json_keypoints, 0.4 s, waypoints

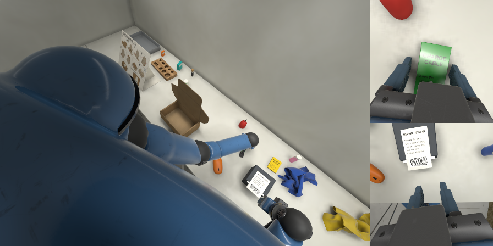R 307 -215 188, 26 0 -97, 0 -100 0, 35. L 604 -14 18, 41 1 -91, 2 -100 0, 78. Base. Camera 80 44 890, 37 33 -87, 66 -75 0
{"right": {"points": [275.9, -215.2, 303.7, 306.8, -187.5, 187.8, 307.1, -242.3, 187.7]}, "left": {"points": [555.7, -15.3, 127.8, 605.3, -63.1, 18.1, 603.2, 34.7, 18.1]}, "base": [0.0, 0.0, 0.000]}

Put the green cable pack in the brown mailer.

{"right": {"points": [274.6, -215.0, 302.6, 307.3, -187.2, 187.2, 307.3, -242.1, 187.0]}, "left": {"points": [555.0, -14.7, 126.7, 604.9, -60.0, 17.3, 603.0, 31.8, 17.0]}, "base": [0.2, -0.5, 0.000]}
